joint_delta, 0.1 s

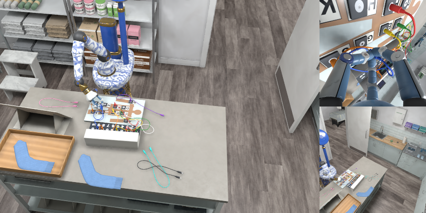R joints 37 28 23 127 66 39 -132, 484 55 76, 32 64 -70, 41 57 71, 1, tips 0 -5 143, 10 -1 144, -9 3 144. Torso joints 526. Base. Camera 1869 645 1796, -64 -6 -76, -11 99 1

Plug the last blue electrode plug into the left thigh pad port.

R512515505503525503482515t500515490i473492480m525488480 B500500500
